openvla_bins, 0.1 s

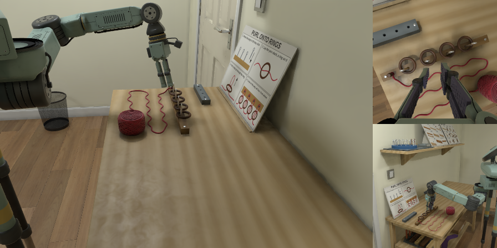R -71 -166 1022, 20 91 37, -19 41 -89, 27. Base. Camera 462, 4 -87 -49

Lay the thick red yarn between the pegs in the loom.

121 122 140 133 119 136 56 128 128 128
